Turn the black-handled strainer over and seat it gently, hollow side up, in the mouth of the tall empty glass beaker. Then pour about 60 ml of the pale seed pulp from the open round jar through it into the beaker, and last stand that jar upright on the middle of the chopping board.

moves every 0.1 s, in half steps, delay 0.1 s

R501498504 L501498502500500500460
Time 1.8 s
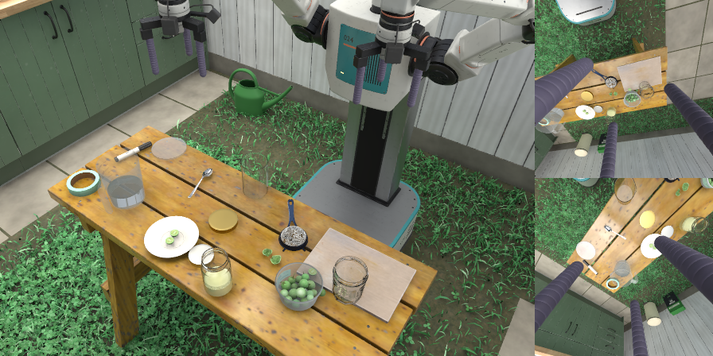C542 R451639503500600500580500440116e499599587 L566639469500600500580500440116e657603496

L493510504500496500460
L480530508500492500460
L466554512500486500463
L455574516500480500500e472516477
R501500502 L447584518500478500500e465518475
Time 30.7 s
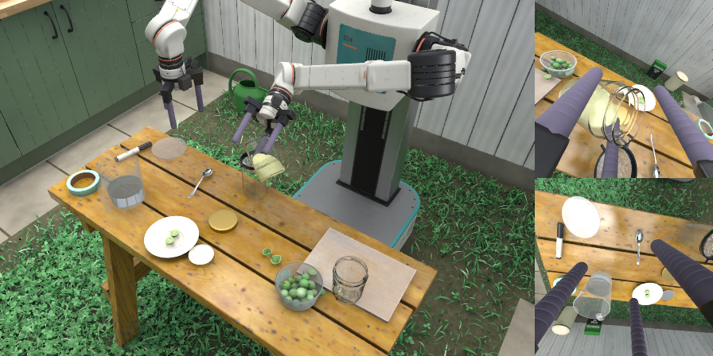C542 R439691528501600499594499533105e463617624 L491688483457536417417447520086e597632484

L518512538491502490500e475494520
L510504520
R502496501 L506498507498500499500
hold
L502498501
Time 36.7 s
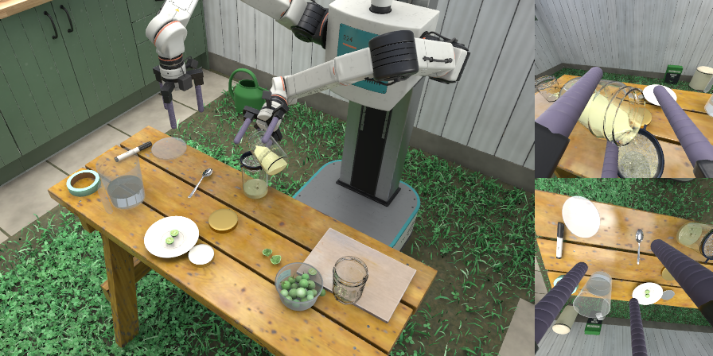C542 R439691528501600500594500533105e464617624 L492694492463517408408478533086e578629499

L507488496524500516500e536506466
L508484493523500514500e538508466
L510484491521500515500e538506468
L508484493521500515500e536506473
L507486494516500510500
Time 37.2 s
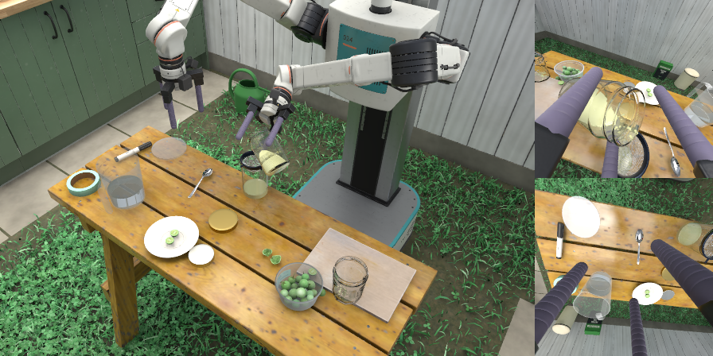C542 R439691528501600499594500533105e464617624 L493691490460531414413458526086e588630490

L505488496511500507500
hold
hold
hold
hold
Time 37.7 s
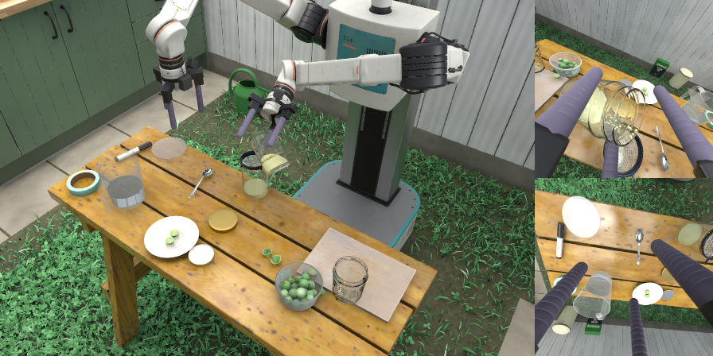C542 R439691528501600499594500533105e464617624 L494690489458535416415453522086e593630487

hold
hold
hold
hold
hold
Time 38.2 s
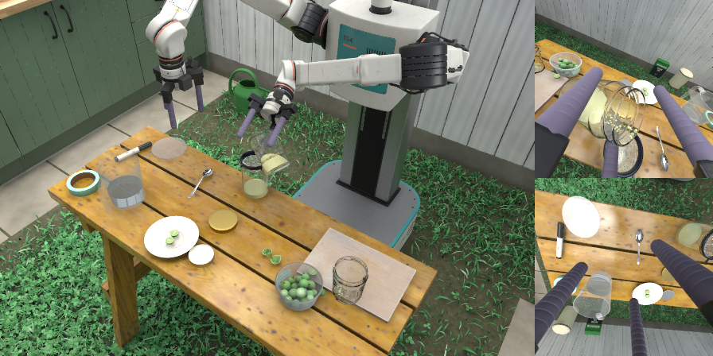C542 R439691528501600500594500533105e464617624 L494690489458535416415453522086e593630487

hold
hold
hold
hold
hold
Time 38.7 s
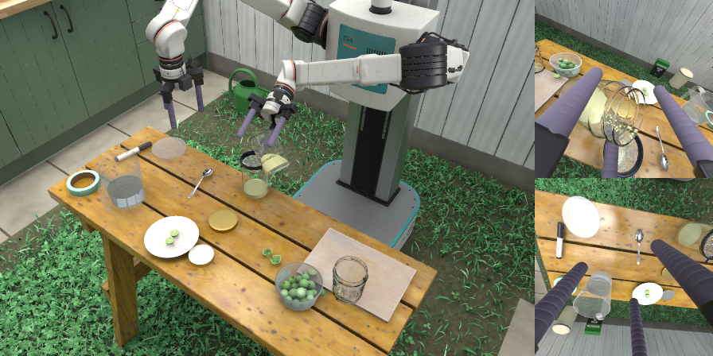C542 R439691528501600500594500533105e464617624 L494690489458535416415453522086e593630487

hold
hold
hold
hold
hold
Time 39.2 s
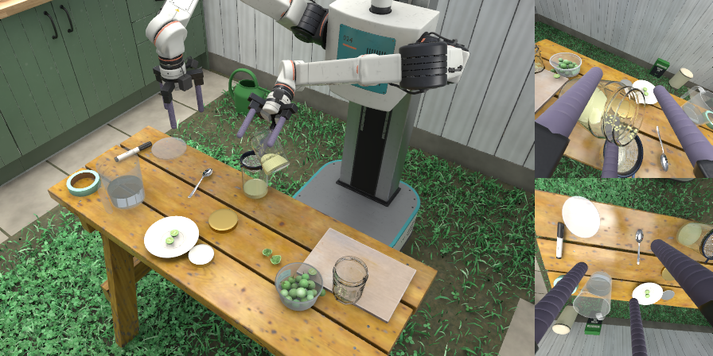C542 R439691528501600500594500533105e464617624 L494690489458535416415453522086e593630487

hold
hold
hold
hold
hold
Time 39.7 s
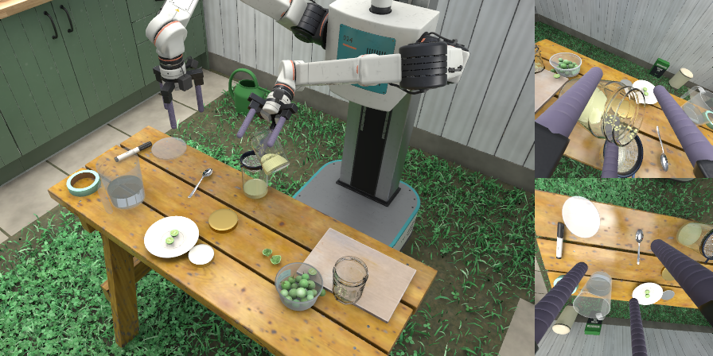C542 R439691528501600500594500533105e464617624 L494690489458535416415453522086e593630487

hold
hold
hold
L519496486506500505500
L538494468511498509500e552508465
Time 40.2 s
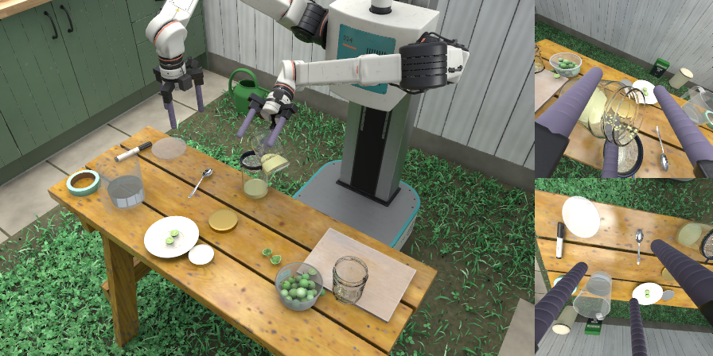C542 R439691528501600499594500533105e464617624 L494690489458535416415452522086e593630487

L556490450516496512500e578514454
L565490439519496513500e598518452
L568490434519496515500e610504463
L570488433520494517500e612476483
L570488435522494516500e613458499
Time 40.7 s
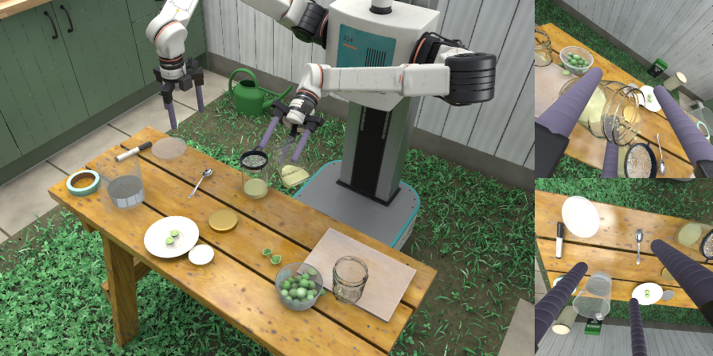C542 R440691528501600500594500533105e464617624 L510688473456543422422438510086e616631477

L572488434522494516500e616458509
L573488432522496516500e616464517
L573488432524496516500e613472522
L572488432524494516500e606480526
L572488432522494516500e603500523
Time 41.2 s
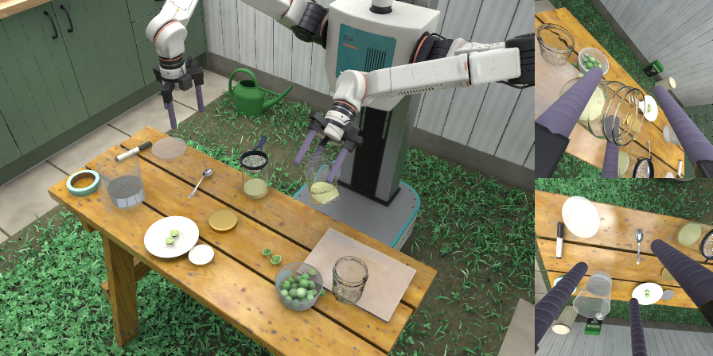C542 R440691528501600500594500533105e463617624 L529685454451552430433426492086e649621480

L572486432522494516500
L572488432522494516500
L570500433522494518500
L568514436522496518500
L557540445519496515500
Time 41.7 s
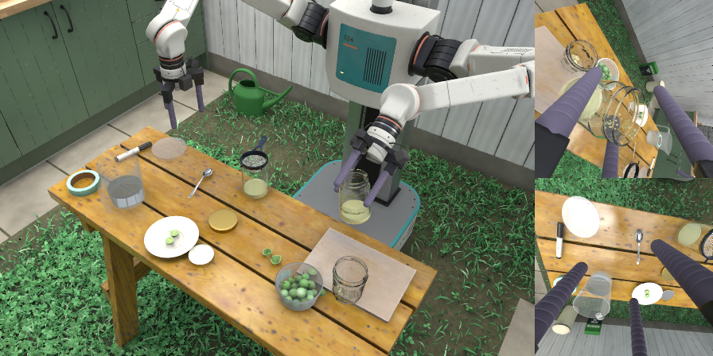C542 R440691528501600500594500533105e463617624 L548685435445557439447420472086e678631484

L544566460517496514500
L527584477511496509500e517552495
L512592492508498506500e501538489
L502586501506498505500e492530486
L501572504505498503500
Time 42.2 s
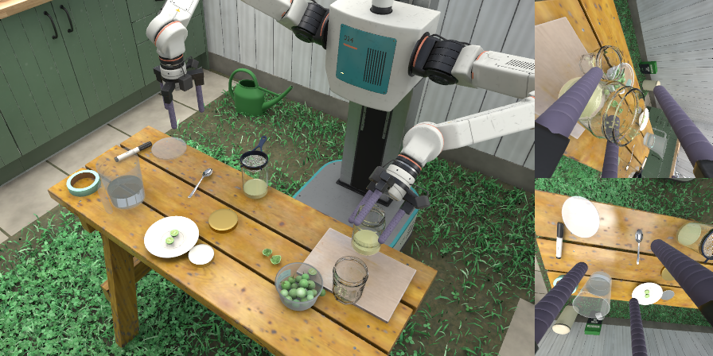C542 R440691528500600500594500533105e464617624 L556706427441559445456419460086e688647485

L501554504
L501538504502500501500
L501520504
hold
hold
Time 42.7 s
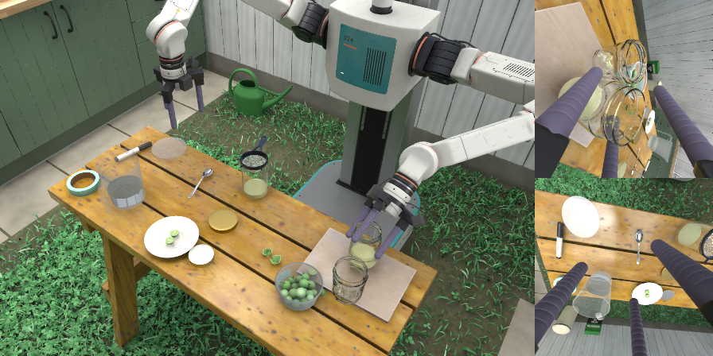C542 R440691528500600500594500533105e464617624 L556718427440559446458419458086e686651483

hold
hold
hold
hold
hold
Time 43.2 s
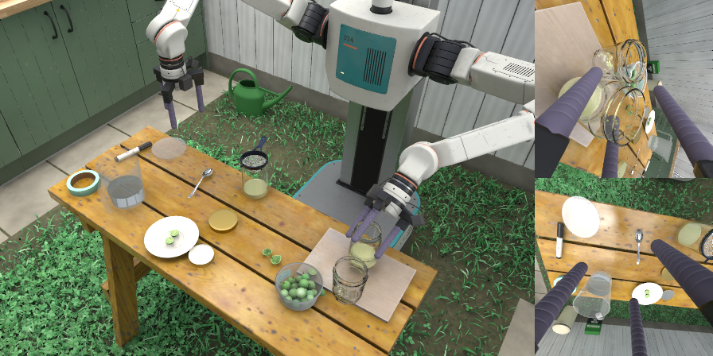C542 R440691528500600500594500533105e464617624 L556718427440559446458420458086e686651483

hold
hold
L493510506
L488520508
L489520505
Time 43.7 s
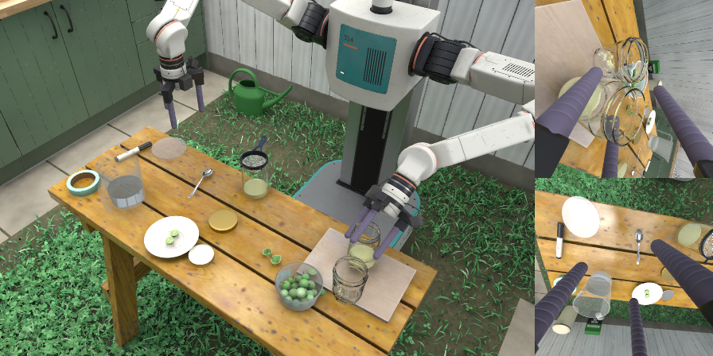C542 R440691528500600500594500533105e464617624 L555720428440559446458420458086e685651482

L495514504
L499512504
L501508504
L501504504
hold
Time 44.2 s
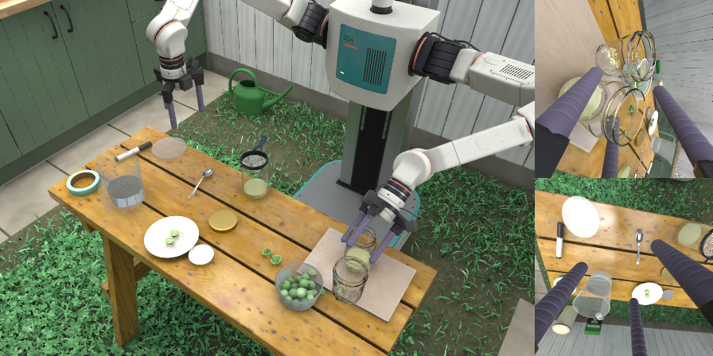C542 R440691528500600500594500533105e464617624 L554723428440559446458419459086e683652480

hold
L501502502500500500526
hold
hold
hold
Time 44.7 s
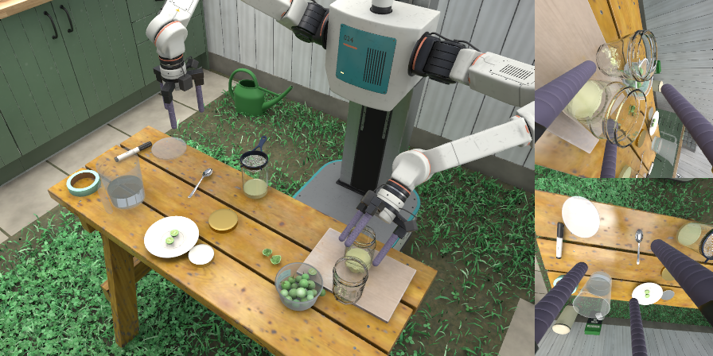C542 R440691528500600500594500533105e464617624 L554724428440559446458419459111e683652480

hold
hold
L515484516
L532466530
L550450541
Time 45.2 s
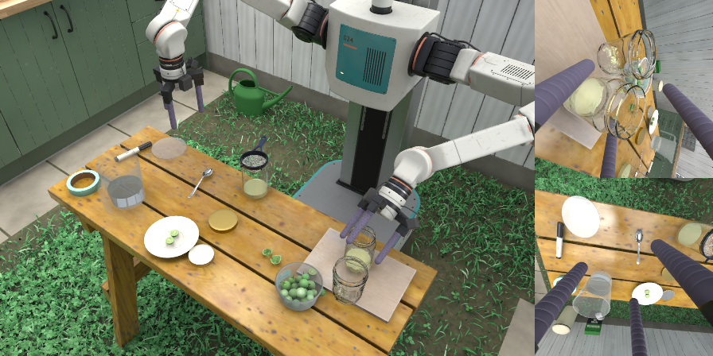C542 R440691528501600500594500533105e464617624 L556722430440559446458419459112e685652481

L559442551
R501498502 L555444552
L550452548
L538462537
L526472525
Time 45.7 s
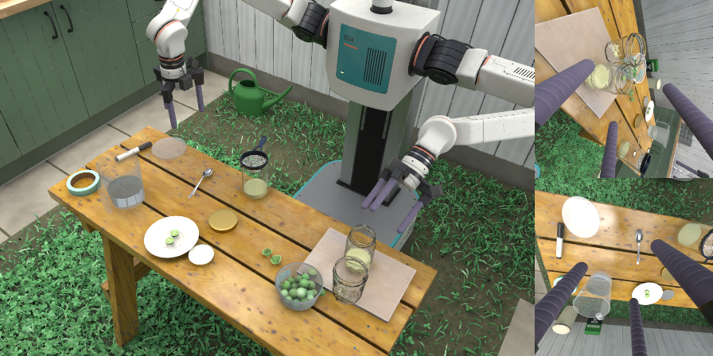C542 R440691528500600500594500533105e464617624 L570708443440559446458419459112e704664495

L514484512
hold
L501498502
hold
hold
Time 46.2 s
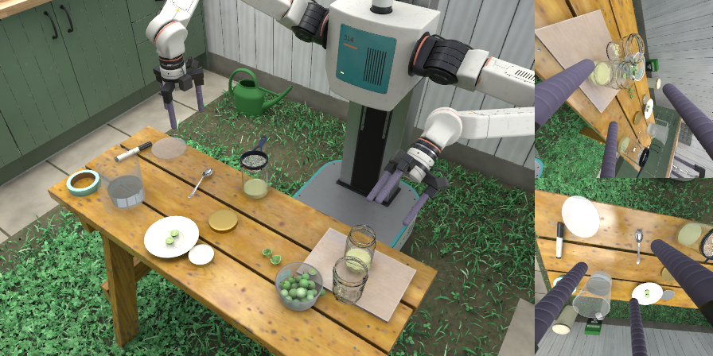C542 R440691528500600500594500533105e464617623 L572706445440559446458419459112e707670499

hold
hold
hold
hold
hold
